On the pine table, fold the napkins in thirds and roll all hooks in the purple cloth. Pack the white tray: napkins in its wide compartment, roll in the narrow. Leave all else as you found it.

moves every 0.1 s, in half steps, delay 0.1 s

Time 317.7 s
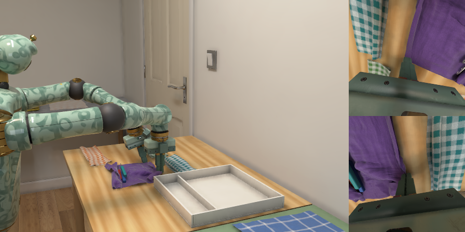C512 R487623584500600500592500539002e451557523 L469625621524597510411526462000e394552647

L511500507
L508500504
hold
hold
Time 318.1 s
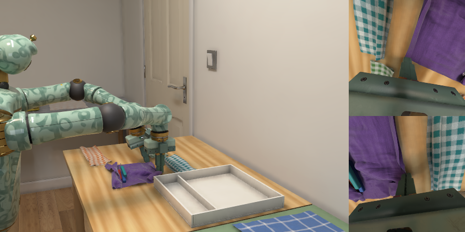C512 R487623584500600500592500539002e451557523 L471625622524597510411526462000e395553646

hold
R499504498
R499508498
R500508500 L499502498
R500506500500500500507
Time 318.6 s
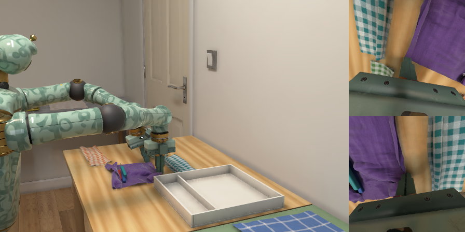C512 R487625584500600500592500539002e451558523 L471625622524597510411526462000e395553646

hold
hold
hold
R500498500500500500512 L498500501
